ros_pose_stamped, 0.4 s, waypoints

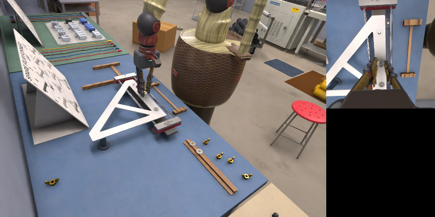R 441 181 101, 0 0 -100, -98 -19 0, 21. Base. Camera 702 879 605, -36 -69 -63, -92 38 11
pose: {position: {x: 0.4407, y: 0.1815, z: 0.1010}, orientation: {x: 0.772, y: -0.636, z: -0.001, w: 0.001}}
gripper: {position: 0.0213}
base: {forward: 0.0000, left: 0.0000, turn_left: 0.000}

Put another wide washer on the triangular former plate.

pose: {position: {x: 0.4399, y: 0.1802, z: 0.0928}, orientation: {x: 0.772, y: -0.636, z: -0.009, w: -0.007}}
gripper: {position: 0.0131}
base: {forward: 0.0000, left: 0.0001, turn_left: 0.000}
